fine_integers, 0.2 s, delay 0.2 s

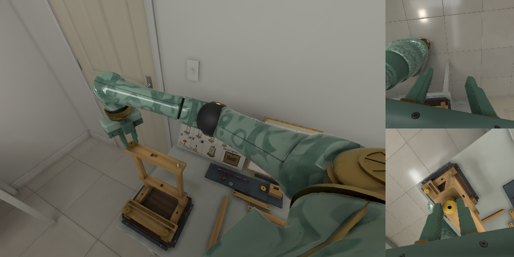R 532 -83 361, 0 0 -100, 13 -99 0, 24. L 354 401 368, -1 0 -100, 98 18 -1, 54. Base. Head -35 42. Camera 97 -48 767, 61 -43 -67, -57 -82 0
53237,-8333,36100,31330,2048,-17,2362,35386,40145,36836,-20085,-24072,107,5420,0,0,0,-6100,7332

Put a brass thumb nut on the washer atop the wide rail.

53169,-8354,35852,28737,-12501,-175,3,35404,40144,36845,-20082,-24070,106,5420,-1,-8,0,-6090,7328
